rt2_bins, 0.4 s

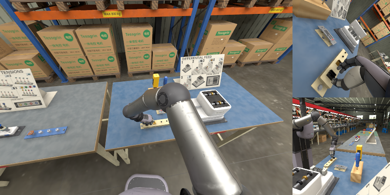R 447 14 52, 0 0 -100, 20 -98 0, 24, tips 12 21 105, 20 57 105, 5 57 105, -9 34 56. Base. Camera 130 4 653, 67 3 -74, 5 -100 0

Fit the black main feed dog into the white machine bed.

0 129 129 119 128 128 128 179 128 128 128 128 128 128 128 128 128 128 128 128 128 128 128
